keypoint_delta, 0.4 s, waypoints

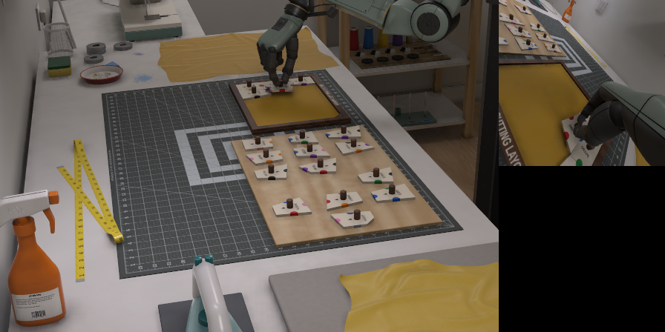R 49 748 2066, -1 100 0, -81 0 -59, 0, tips 20 44 148, 21 71 150, 8 54 75, -13 52 68. Base. Camera 795, -2 44 90, 100 5 0

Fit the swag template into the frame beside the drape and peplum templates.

R500506500499500501500500500t501508498i501492498m500500500r500499500 B500500500
